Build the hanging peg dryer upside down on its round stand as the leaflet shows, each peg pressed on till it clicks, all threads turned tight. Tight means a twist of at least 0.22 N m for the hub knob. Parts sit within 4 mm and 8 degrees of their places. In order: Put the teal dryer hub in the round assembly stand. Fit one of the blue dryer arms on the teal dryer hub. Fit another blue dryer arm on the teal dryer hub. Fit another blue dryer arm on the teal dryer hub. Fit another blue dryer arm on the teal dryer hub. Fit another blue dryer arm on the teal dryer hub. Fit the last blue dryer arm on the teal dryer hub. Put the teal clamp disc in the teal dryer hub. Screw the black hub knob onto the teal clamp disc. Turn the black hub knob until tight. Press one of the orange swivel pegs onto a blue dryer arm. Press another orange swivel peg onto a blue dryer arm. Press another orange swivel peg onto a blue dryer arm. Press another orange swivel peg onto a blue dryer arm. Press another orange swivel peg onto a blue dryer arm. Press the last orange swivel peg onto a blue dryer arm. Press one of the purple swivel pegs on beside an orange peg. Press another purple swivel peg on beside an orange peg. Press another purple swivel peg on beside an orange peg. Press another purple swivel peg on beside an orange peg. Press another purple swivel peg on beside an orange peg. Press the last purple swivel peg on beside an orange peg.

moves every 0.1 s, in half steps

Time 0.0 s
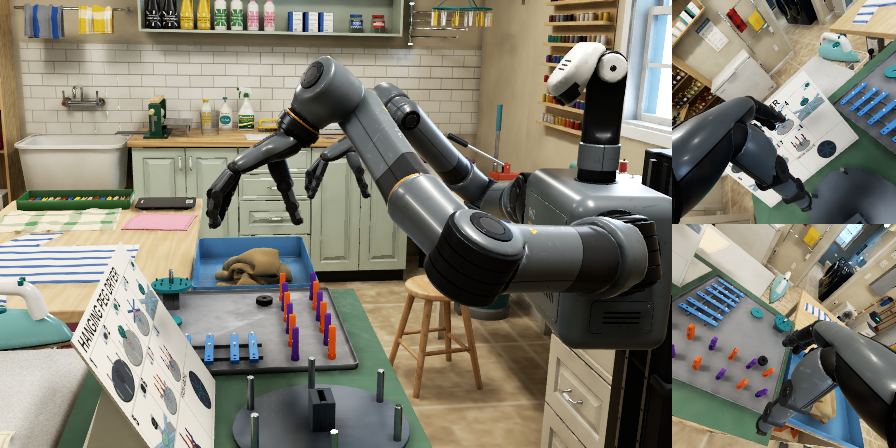C514 R500585650501600500400501498096t517487622i529606624m506607625r482607621e588593679 L469568524500600500600500504096t517513622i529394623m506393625r482393621e538562457

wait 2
Rr501490501
Rr504458495
Rr505437468
Rr504449448
Rr501477454
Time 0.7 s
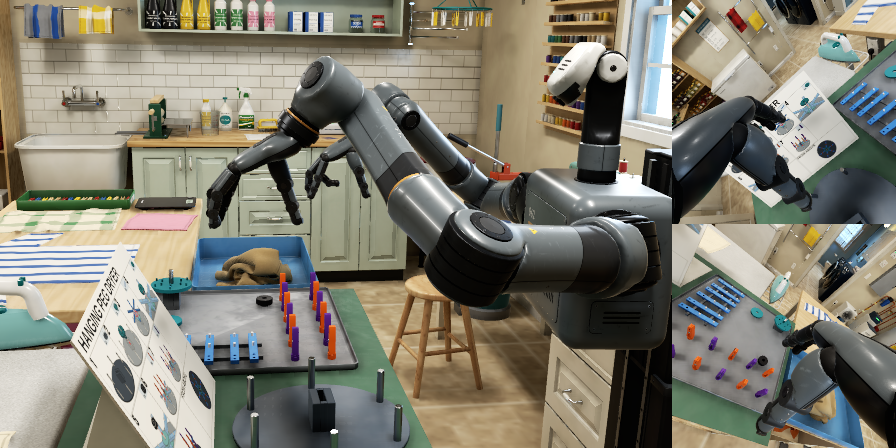C514 R500585650501600500400501498096t517487622i529606624m506607625r487544591e588593679 L469568524500600500600500504096t517513622i529394623m506393625r482393621e538562457

hold
Rr500500492
hold
R500496500r500500499 L500496500
R500486500e500486500 L500486500e500486500
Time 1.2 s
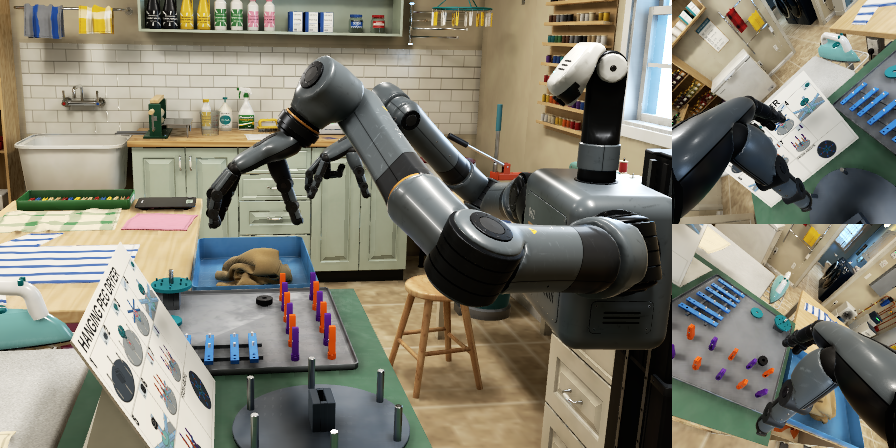C514 R500584650501600500400501498096t517487622i529606624m506607625r487540567e588593679 L469568524500600500600500504096t517513622i529394623m506393625r482393621e538562457

R500472500e500472500 L500472500e500472500
R502460500e500462500 L502460500e500462500
R502450500e498454500 L502450500e498456502
R500448500e498452500 L500448500e498454502
R500452500e498454500 L500452500e500454500
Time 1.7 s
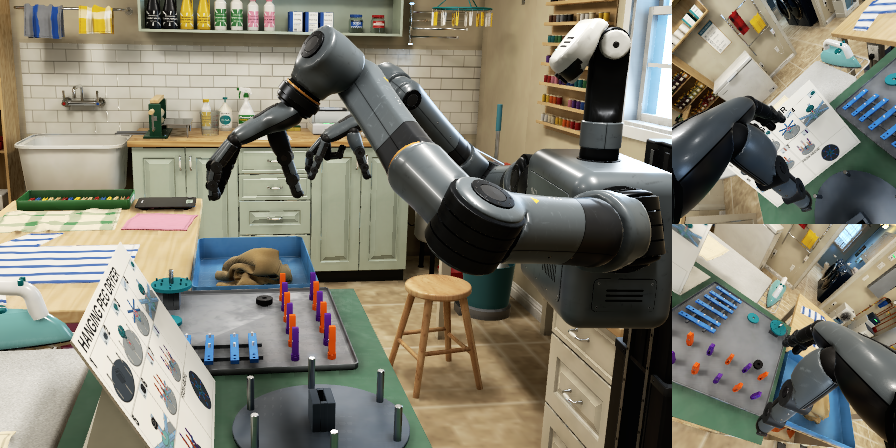C514 R500573650501600500400501498096t517487622i529606624m506607625r487540567e588582679 L469557524500600500600500504096t517513622i529394623m506393625r482393621e538552458

R500458500e500458500 L500458500e502456498
R500460500e502458500 L500460500e502458498
R500458500e500458500 L500458500e500458500
R500458500e500458500 L502458500e500458500
R500458500e500458500 L502458500e500460500
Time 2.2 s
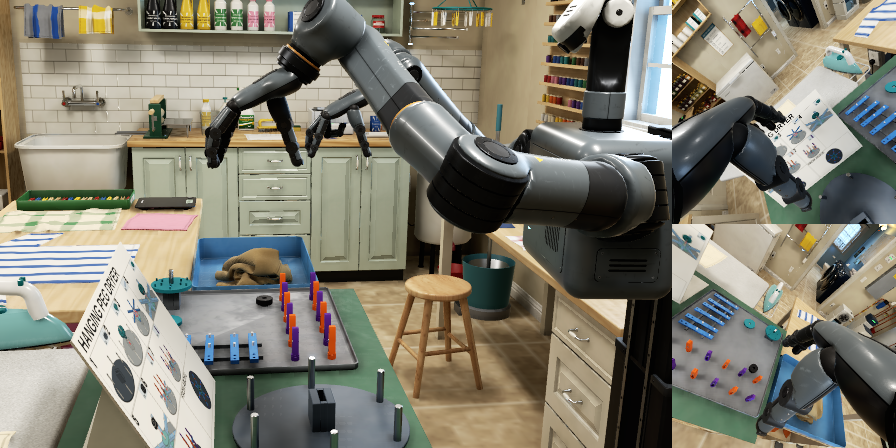C514 R500561650501600500400501498096t517487622i529606624m506607625r487540567e588570679 L469545524500600500600500504096t517513622i529394623m506393625r482393621e538540458

R500458498e500458500 L500458500e500458500
R502460498e500460500 L500460500e500458500
R502462500e502462500 L500462500e500462500
R500466500e502464500 L500464500e500464498
R500474500e504470500 L500474500e502468496
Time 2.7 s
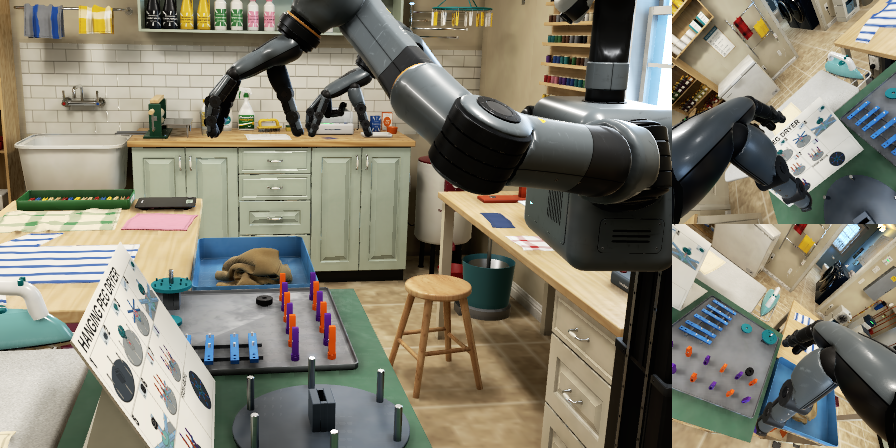C514 R500550650501600500400501498096t517487622i529606624m506607625r487540567e588559679 L469534524500600500600500504096t517513622i529394623m506393625r482393621e538529458

R500488500
L500498498
hold
hold
hold
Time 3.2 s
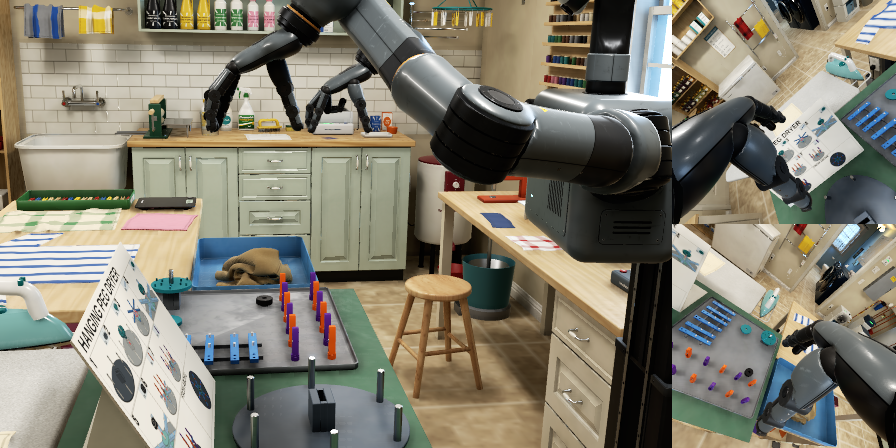C514 R500549650501600500400501498096t517487622i529606624m506607625r487540567e588558679 L469533524500600500600500504096t517513622i529394623m506393625r482393621e538527457

hold
B502500507
B505500523
B509500542
R493500493 L495502492 B512501556
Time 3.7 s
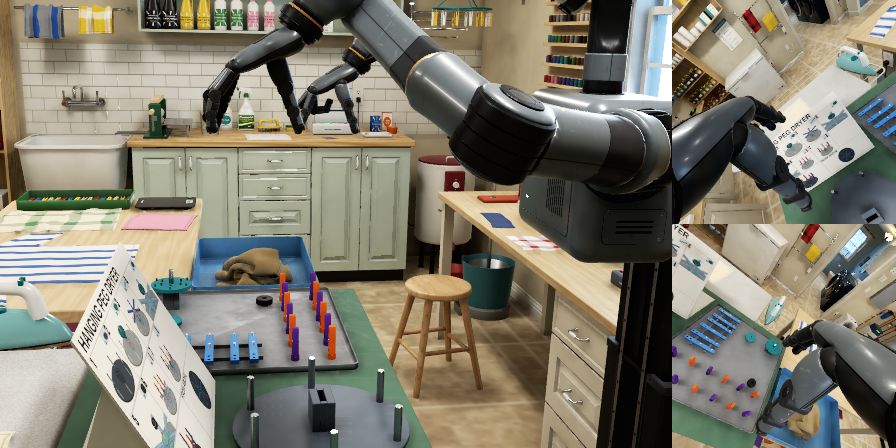C514 R491549641500600499401500490096t517487622i529606624m506607625r487540567e579558677 L470532512500600499599500512096t517513622i529394623m506393625r482393621e542527453

B514501563
B514501564
B512501556
B510501545
B507500528
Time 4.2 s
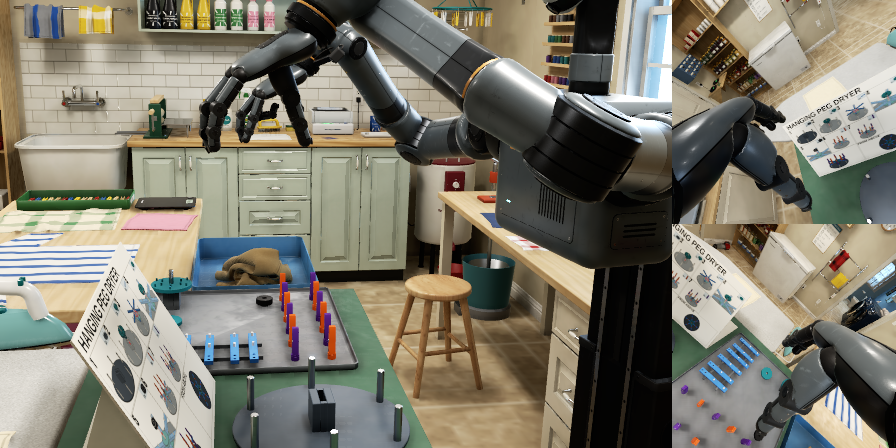C514 R468549609501600500405501469096t517487622i529606623m506607625r487540567e546557665 L475533479500600500595500533096t517513622i529394623m506393625r482393621e560527437

R505500507
R502500509 L501498508
hold
hold
hold
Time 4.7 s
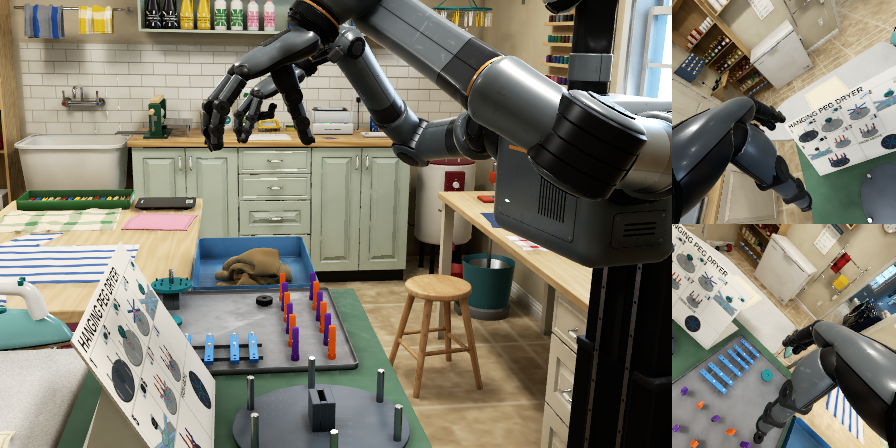C514 R468549610501600500405501469096t517487622i529606623m506607625r487540567e544558663 L475532480500600500594500533096t517513622i529394623m506393625r482393621e561527437

hold
E497500
E479498
E450495
E423493
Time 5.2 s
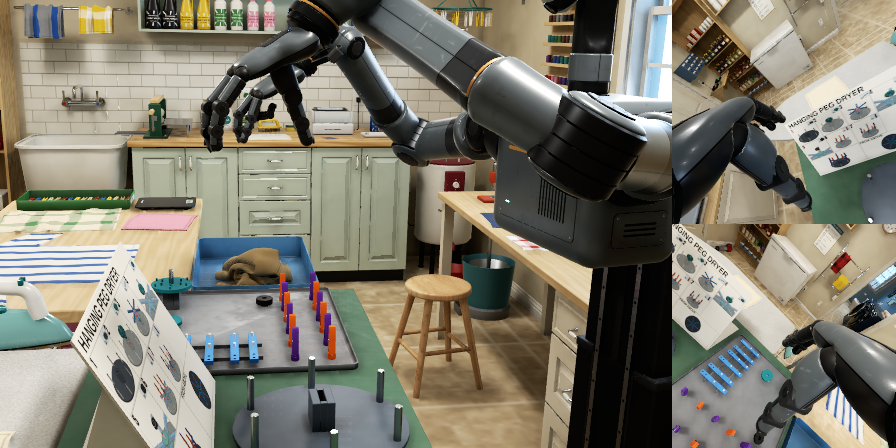C514 R468549610501600500405501469096t517487622i529606623m506607625r487540567e544558663 L475532480500600500594500533096t517513622i529394623m506393625r482393621e561527437

E415492
E430494
hold
hold
hold
